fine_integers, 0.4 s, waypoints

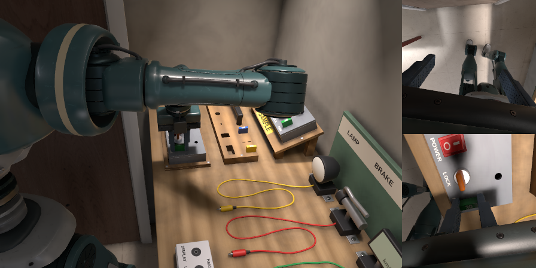R 290 -315 58, 0 0 -100, 29 -96 0, 28. L 293 196 299, 0 0 -100, 0 -100 0, 110. Base. Camera -404 -463 650, 78 10 -61, 14 -99 2
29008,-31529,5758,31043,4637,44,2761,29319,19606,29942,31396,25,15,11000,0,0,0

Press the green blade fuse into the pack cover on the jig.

29003,-31521,5668,31064,4644,20,4261,29318,19616,29902,31395,27,10,11000,-29,6,-4
